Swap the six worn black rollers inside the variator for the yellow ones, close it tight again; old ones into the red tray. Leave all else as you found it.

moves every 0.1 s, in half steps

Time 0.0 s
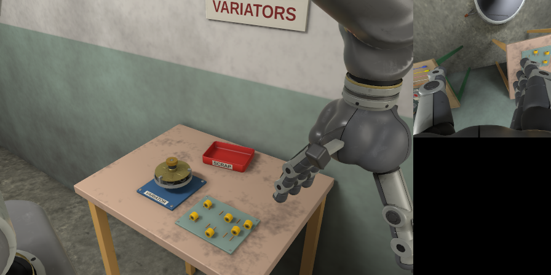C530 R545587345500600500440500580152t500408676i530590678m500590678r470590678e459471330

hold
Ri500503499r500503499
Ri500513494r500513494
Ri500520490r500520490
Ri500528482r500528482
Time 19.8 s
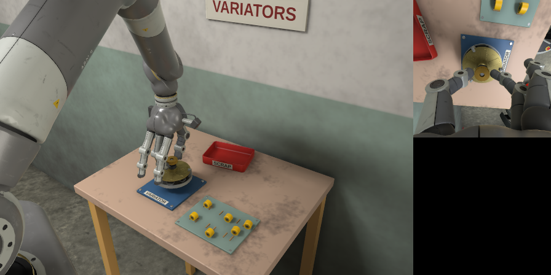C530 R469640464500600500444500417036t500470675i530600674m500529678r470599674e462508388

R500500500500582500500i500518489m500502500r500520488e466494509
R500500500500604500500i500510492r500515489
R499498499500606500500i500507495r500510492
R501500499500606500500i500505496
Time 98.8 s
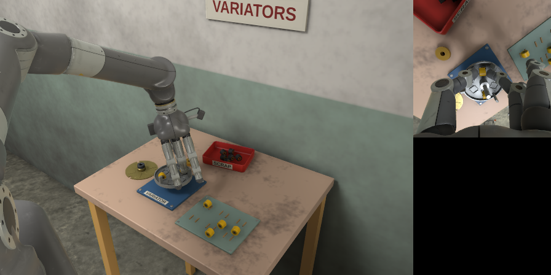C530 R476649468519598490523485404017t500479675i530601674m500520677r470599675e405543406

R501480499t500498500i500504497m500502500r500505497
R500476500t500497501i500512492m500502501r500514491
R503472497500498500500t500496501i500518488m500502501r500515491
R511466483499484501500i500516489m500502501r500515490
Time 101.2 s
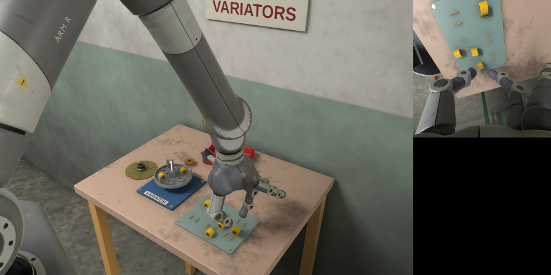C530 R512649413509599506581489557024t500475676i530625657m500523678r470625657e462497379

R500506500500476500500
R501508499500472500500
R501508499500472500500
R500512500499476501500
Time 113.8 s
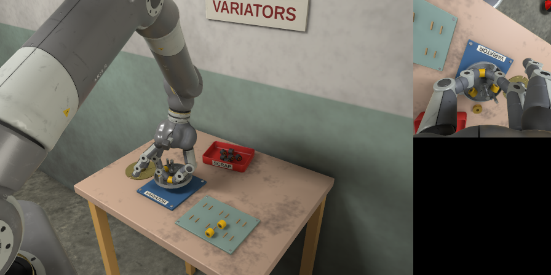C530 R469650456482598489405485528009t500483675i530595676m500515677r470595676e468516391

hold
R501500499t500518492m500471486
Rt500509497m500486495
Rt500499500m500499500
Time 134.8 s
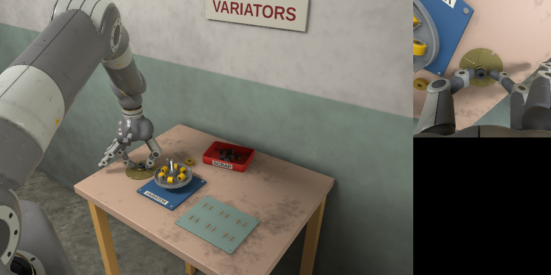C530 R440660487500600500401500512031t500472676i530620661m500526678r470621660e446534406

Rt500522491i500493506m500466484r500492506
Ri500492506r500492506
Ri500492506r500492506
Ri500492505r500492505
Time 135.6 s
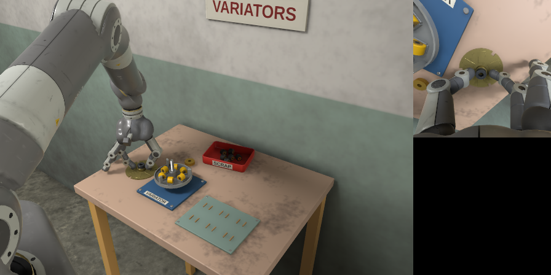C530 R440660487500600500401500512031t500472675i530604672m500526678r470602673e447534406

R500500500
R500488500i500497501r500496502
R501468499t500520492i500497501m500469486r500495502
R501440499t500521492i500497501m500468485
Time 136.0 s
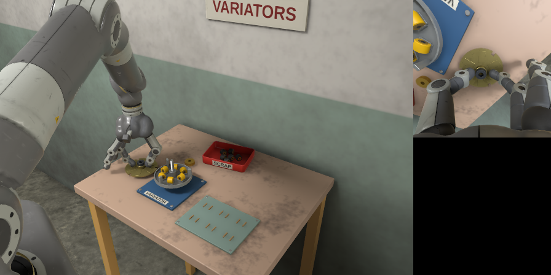C530 R440655486500600500401500512031t500472675i530600674m500526678r470596676e447532405

R504418499t500525491i500496502m500463483r500497501
R514414488i500495502
R527422478e505440472
R540438467e514444469
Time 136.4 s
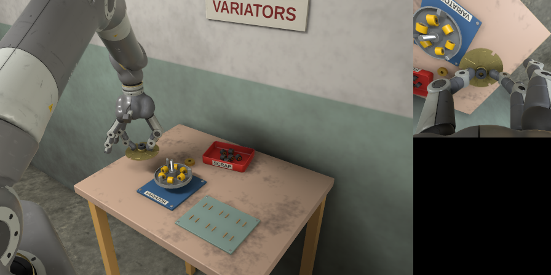C530 R444638483500600501401499511030t500472676i530595676m500526678r470594676e448519399

R553454457
R564470451
R567480448497502500500
R567486448
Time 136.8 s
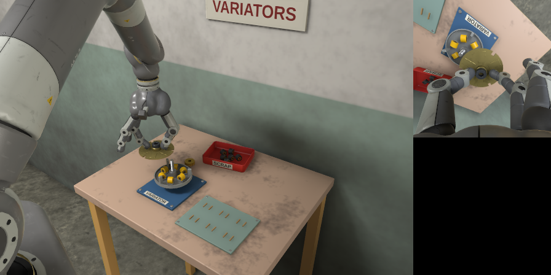C530 R458632472500600500401500512030t500472676i530595676m500526678r470594676e455509391

R563490449
R552502458500500500500
R536510471
R518510487
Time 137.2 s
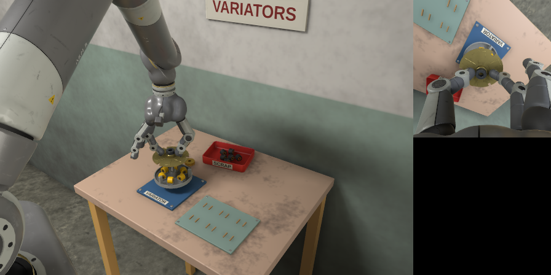C530 R469633464499600500401499512030t500472676i530595676m500526678r470594676e461504386

hold
R499498499
hold
R501500499
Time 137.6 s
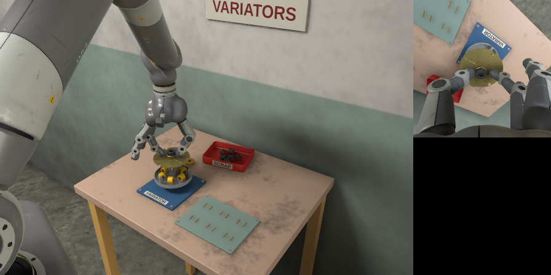C530 R469633464500600500401500512030t500472676i530595676m500526678r470594676e461504386

R501506499
R500514500501500501500
R500518500
R500518500
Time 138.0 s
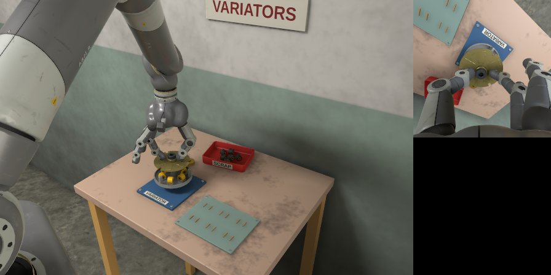C530 R469637464499600501401499512030t500472676i530595676m500526678r470594676e462506387

R500516500
R499518499
R499518499
R501518499
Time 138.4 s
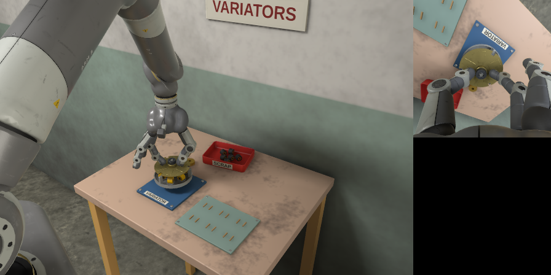C530 R469642464499600501401499512030t500472676i530595676m500526678r470594676e463508388

R500514500
R500512500
R500510500
R501508499
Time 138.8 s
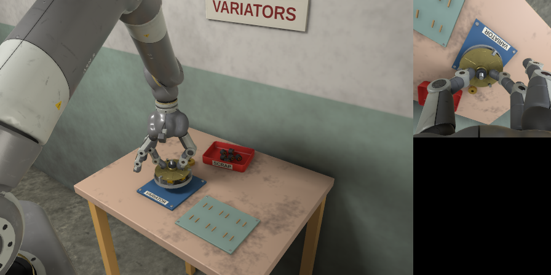C530 R469645464499600501401499512030t500472676i530595676m500526678r470594676e463510390

R500504497
hold
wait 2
Rt500522491i500503499m500466485r500503499
R500498500t500511496i500514493m500481493r500514493
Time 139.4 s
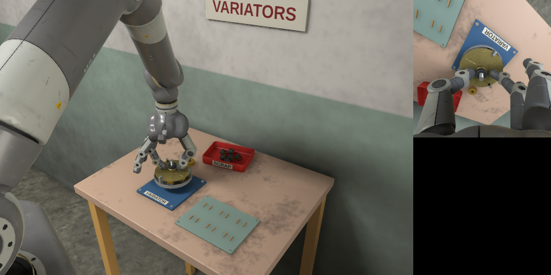C530 R469645464499600501401499512030t500472676i530596676m500526678r470596676e463511390

R500496500t500499499i500523486m500499498r500526484
Rt500494500i500522486m500506500r500522486
R500492500t500493500i500516489m500507500r500516489
R500488500i500510492r500510492
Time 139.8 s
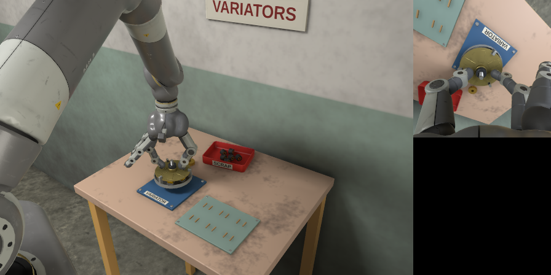C530 R469644464499600501401499512040t500468675i530621660m500531678r470621660e463510389

R501478499t500497500m500502500
R501470501500502500500t500497500m500502500
R506474520500514500500t500498500r500501499
R515488542500530500500
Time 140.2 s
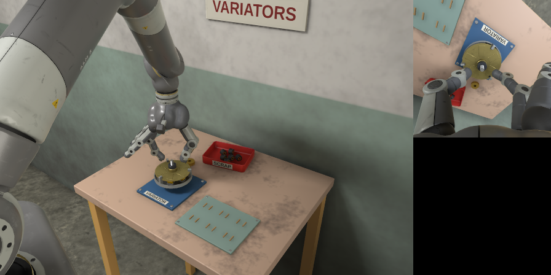C530 R470638467499600501402499520045t500464676i530624658m500533678r470625657e462508388

R528514569499550499500
R537532586499562499500
R533540587500562500500
R531540580500556500500
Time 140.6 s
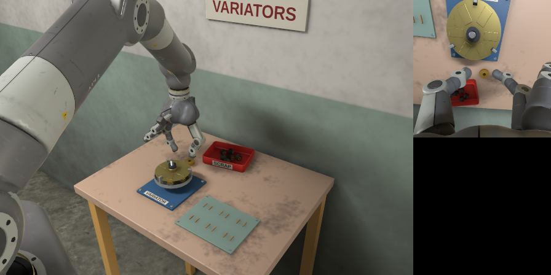C530 R477645485499600500421500561046t500464676i530624658m500533678r470625657e460525399

R526538562501544499500
R518538542501530499500
R509526522501518499500
R503512508
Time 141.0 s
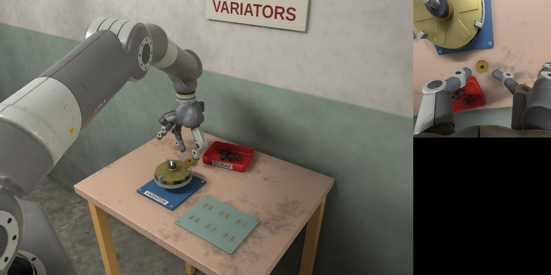C530 R480652493500600499435500576046t500464676i530624658m500533678r470625657e459543405

hold
hold
hold
hold
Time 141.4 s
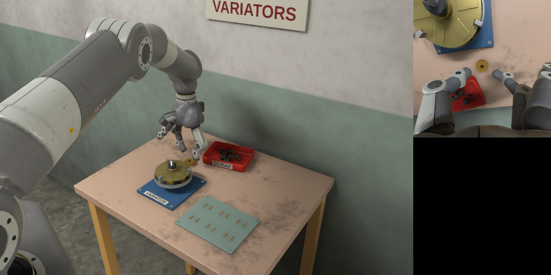C530 R480652493500600500435500576046t500464676i530624658m500533678r470625657e459543405

R499520499
R499540499
R499542499
R500528500t500503500m500496500
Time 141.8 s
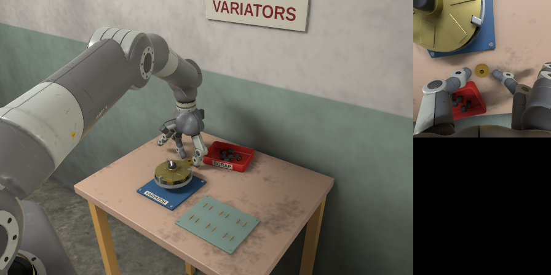C530 R480659493500600500434500576046t500464676i530624658m500533678r470625657e459548406

R500514500t500511500m500489500
R500504500t500504500i500499500m500494499r500498501
Ri500501499m500498500r500500499
R500500500t500504500m500496500r500501499
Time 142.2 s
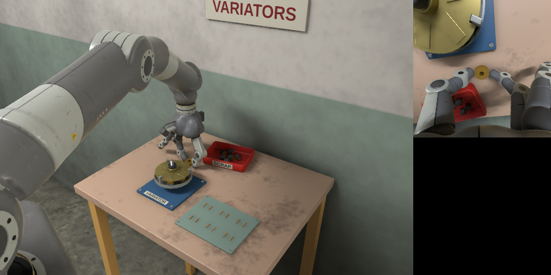C530 R480660493500600500434500576034t500469676i530621660m500527677r470623658e459549406

Rr500502499
hold
Rt500503499i500502498m500495498r500498502
Rt500509497i500498502m500485495r500495504
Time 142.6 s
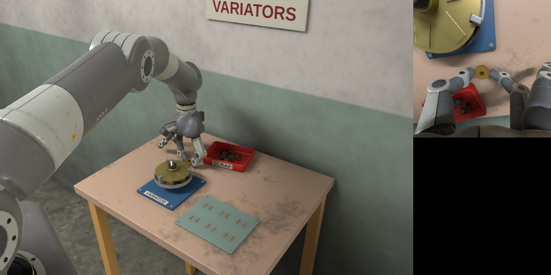C530 R480660493500600500434500576029t500472676i530623659m500524678r470624657e459549406

Rt500515494i500494505m500476490r500492507
Rt500516494i500491507m500475490r500492506
R500496500t500517494i500491507m500475490r500492506
R500476497500496500500i500494505r500492506
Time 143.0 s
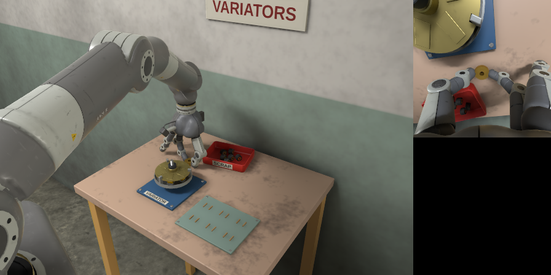C530 R480660493500600500434500575027t500473675i530611669m500523677r470615665e459549406

R497454492500486500500t500516495i500497502r500492505
R493434476500458500500r500492505
R487428459500428500500i500498501r500492505
R484432451500412500500i500497502r500492505
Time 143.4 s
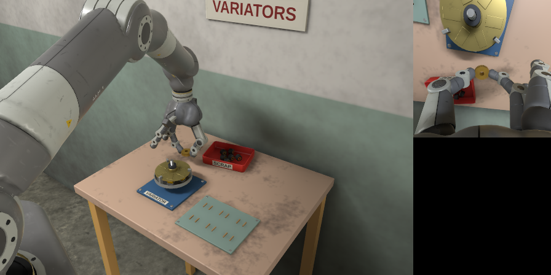C530 R478646487500600501410500544027t500473675i530608670m500523677r470606671e460533402

R481442448500408500500i500497502r500492505
R481448448497406500500i500496502r500493503
R481448448497406500500i500498501
R481448448499406501500
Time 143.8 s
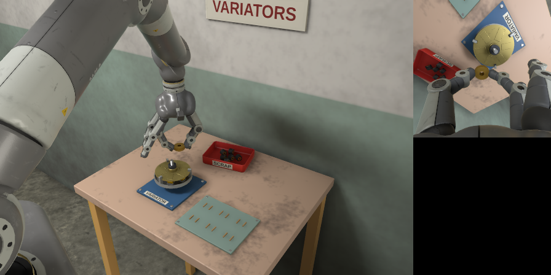C530 R473634475500600501404500473027t500473675i530604672m500523677r470597675e464515392

R481452448499406501500i500497501r500497501
R482470449499408499500
R484492454499416499500
R488520469499446501500i500495502
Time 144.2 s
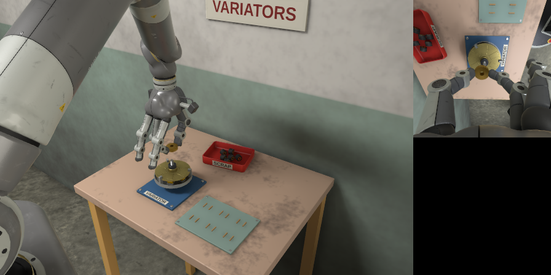C530 R470629465501600501440501420027t500473675i530601674m500523677r470595676e469505383

R496536487499476501500e506512508
R500528497i500495502
hold
R499498499
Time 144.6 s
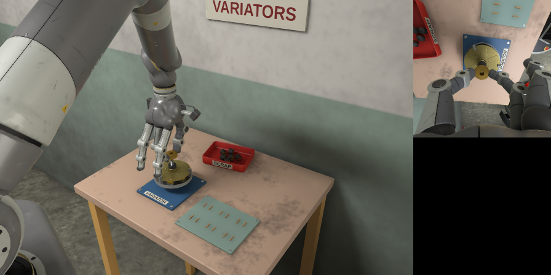C530 R469634464500600500445500416027t500473675i530596676m500523677r470595676e469507384

hold
R500502500
R499508501
R500512500
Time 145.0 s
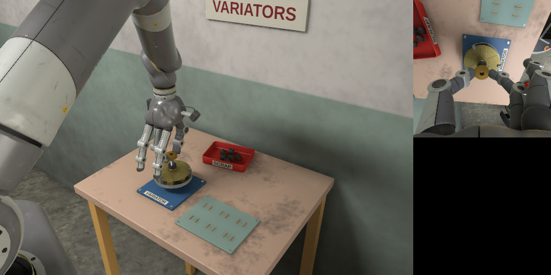C530 R469635464500600500445500417027t500473675i530596676m500523677r470595676e469507384

R500512500
R500512500
R500512500
R501510499
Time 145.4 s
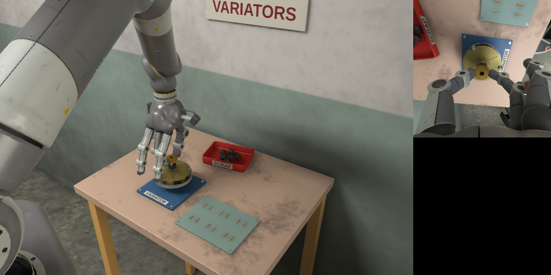C530 R469638464500600500445500417027t500473675i530596676m500523677r470595676e470509385

R501506499
hold
hold
R500500500500544500500t500523491m500464483
R501500499500590500500t500526489m500460480
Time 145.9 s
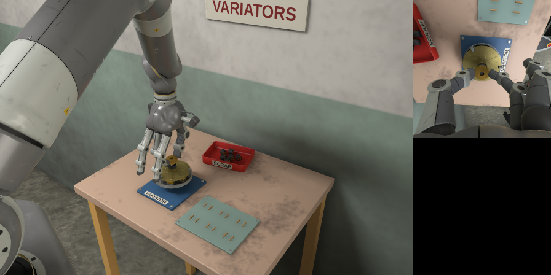C530 R469639464500600500434500425026t500473675i530596676m500523677r470595676e469509386

R501500499500606500500t500527489m500459479
R501500499500608500500t500528488
R501500499500608500500
R501500499500606500500
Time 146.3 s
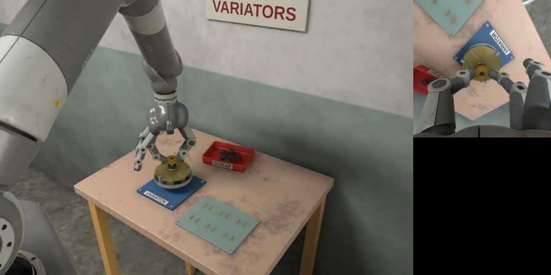C530 R469639464500600500400500498026t500474675i530596676m500523677r470595676e462507388

R501500499500606500500
R501500499500606500500e458496512
R501500499500606500500
R501500499499606499500
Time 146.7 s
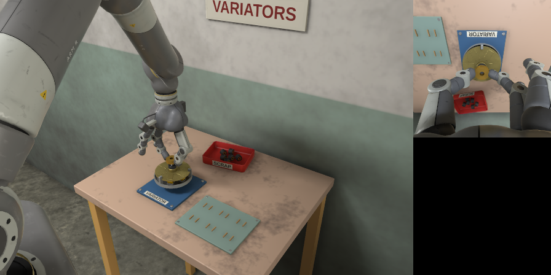C530 R469639464500600500430499572026t500474675i530595676m500523677r470595676e454506390

R501500499499606499500
R501500499500606500500
R501500499500608500500
R501500499500606500500
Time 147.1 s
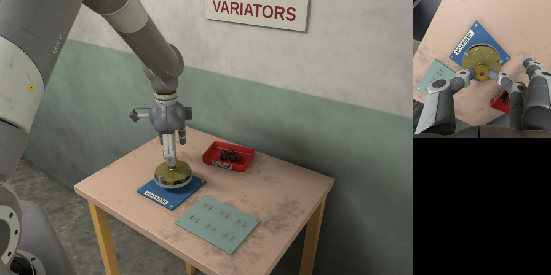C530 R469639464500600500506500600026t500474675i530595676m500523677r470595676e446506392

R501500499500606500500
R501500499500606500500
R501500499500606500500
R501500499500606500500e452512512
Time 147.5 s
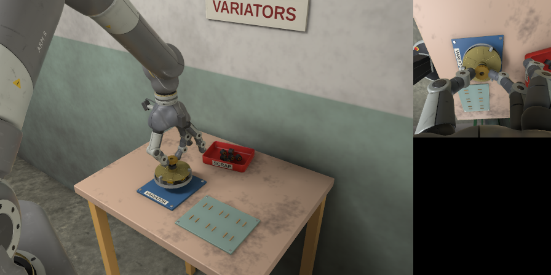C530 R469639464500600500577500564026t500474675i530595676m500523677r470595676e438508394

R501498499500606500500
R501498499500606500500
R501500499500606500500
R500500497500606500500
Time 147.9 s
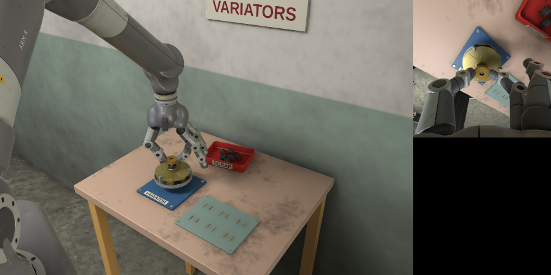C530 R469639464500600500599500487026t500474675i530595676m500523677r470595676e428511396

R501500499500606500500
R501500499499606501500
R501500499500606500500
R501500499500606500500
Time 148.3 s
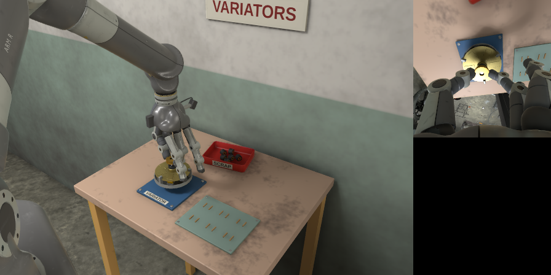C530 R469639464500600500557500418026t500474675i530595676m500523677r470595676e419516398

R501500499500606500500
R501500499500606500500e455538509
R501498499500606500500
R500500500500608500500
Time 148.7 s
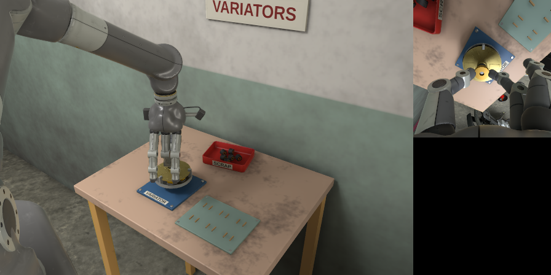C530 R469639464500600500479500402026t500474675i530595676m500523677r470595676e409524400

R501500499500608500500
R501500499500600500500t500521492m500467485
R501500499500574500500t500507498m500488497
R501500499500548500500t500499500m500501500
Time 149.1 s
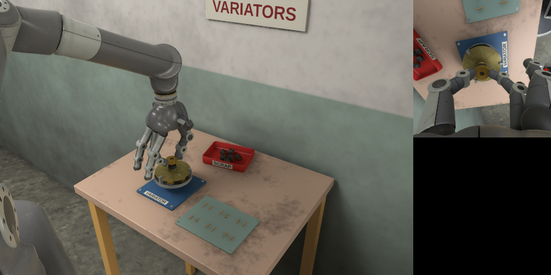C530 R469639464500600500419500441027t500474675i530595676m500523678r470595676e403531402

R501500499500536500500t500498500m500502500
R501500499500532500500t500497500m500503500
R500502497500532500500t500496500m500502500e473544505
R501502499499532499500e455586506
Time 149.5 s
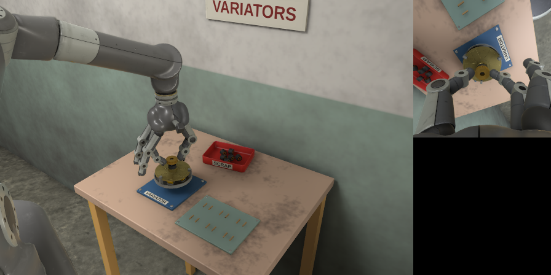C530 R470639464500600500406500465034t500470675i530595676m500527678r470595676e400537402

R499502501500522500500t500499499m500501499e465580505
R497500503
R501500499500502500500t500499500i500511494m500502500r500511494
Ri500517491r500520489
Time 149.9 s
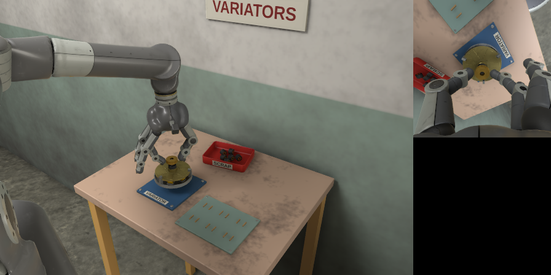C530 R470639464500600500403500475036t500469675i530597675m500528677r470596675e395547403

Ri500517490m500502501r500520489
R499500501500498500500t500499501i500515490r500515490
R500498500500466500500t500499501i500513490r500512491
R501498499500422500500i500510492
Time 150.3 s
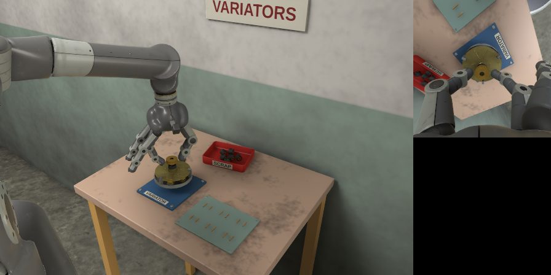C530 R469639464500600500406500465039t500468676i530617663m500530678r470618662e396546403

R501500499500398500500i500507494r500506495
R501500499500392500500r500502498e520458497
R501500499500392500500
R499500499500392500500r500503497
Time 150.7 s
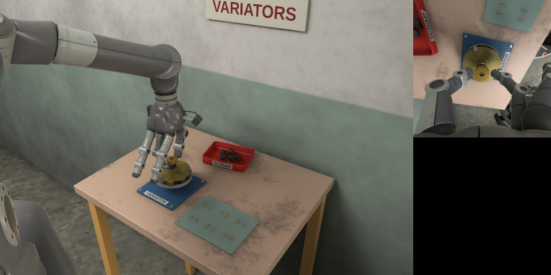C530 R469639464500600500461500408039t500467676i530624657m500530678r470622660e400536402

R500500500500392500500i500501500
R501498499500394500500
R500498500500394500500e530464495
R500500500500392500500
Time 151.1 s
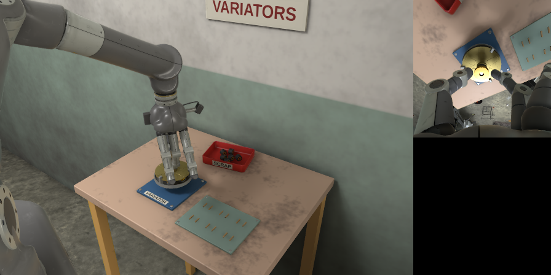C530 R469639464500600500542500409039t500467676i530625656m500530678r470622659e407526401

R500500500500394500500
R500500500500394500500
R501500499500392500500
R500498500500392500500e538472492
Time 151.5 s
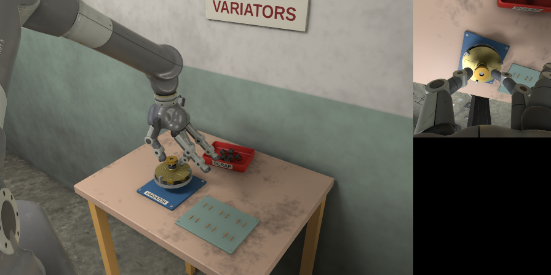C530 R469640464500600500596500471039t500467676i530625657m500530678r470622659e416518399

R500498500500394500500
R500500500500394500500
R501500499499394501500
R500500500499394501500
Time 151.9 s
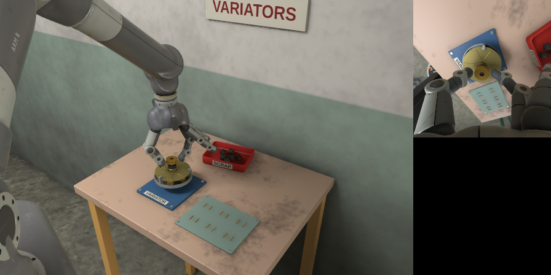C530 R469639464500600500586500551039t500467676i530625657m500530678r470622659e425513397

R500500500500392500500e538484492
R500500500500392500500
R500500497500394500500
R501500499500394500500
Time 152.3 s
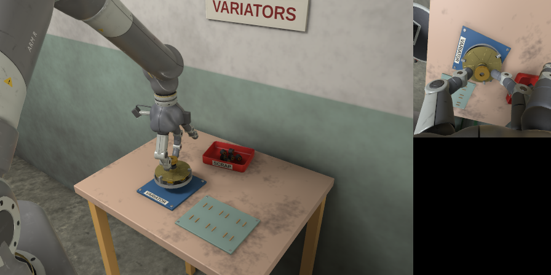C530 R469640464500600500520500598039t500467676i530625657m500530678r470622659e434509395

R501500499500394500500
R500500500500394500500e535492492
R500500500500392500500
R499500499500392500500
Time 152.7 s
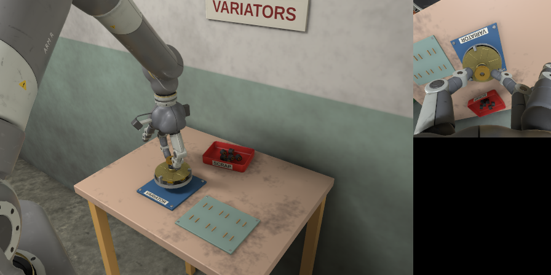C530 R469640464500600500441500581039t500467676i530625657m500530678r470622659e443507393

R500500500500394500500
R500500500500394500500
R500500500500394500500e535502492
R501500499500394500500
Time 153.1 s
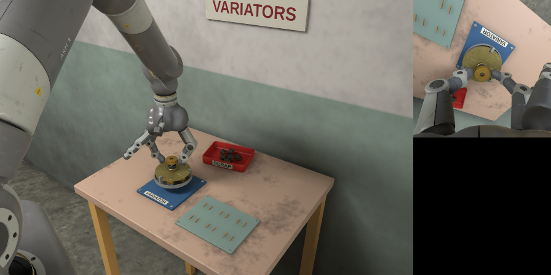C530 R469640464500600500401500510039t500467676i530625657m500530678r470622659e452506391

R501500499500392500500
R501500499500392500500t500502500m500498500r500503497
R500502500500400500500t500505500m500495500
R500502500500408500500t500505500m500495500e524506495
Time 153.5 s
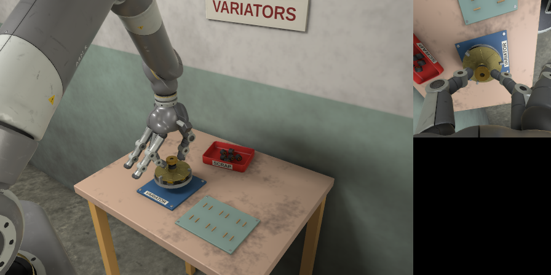C530 R469640464500600500424500435036t500469676i530625657m500528678r470622660e461507388

R500500500500438500500t500505500m500495500r500503497
Rt500505500m500495500
R500500500500530500500t500507498i500499501m500488496r500502498
R499500499499580501500t500518493i500496504m500472488r500499500
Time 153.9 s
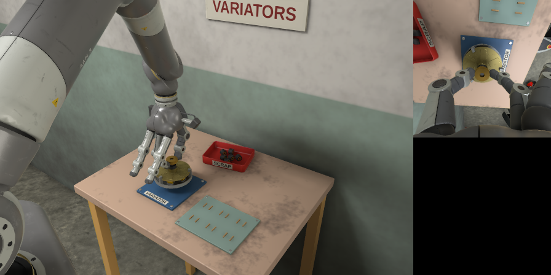C530 R469640464500600500437500422029t500473676i530625657m500525679r470621660e461508388

R499500499500604500500t500527488i500492507m500459479r500496504
R500500500500608500500t500527488i500491507r500493505
R500498500500608500500t500528487i500492507m500458478r500494505
R500498500500608500500t500528488i500492506r500492505e458498512
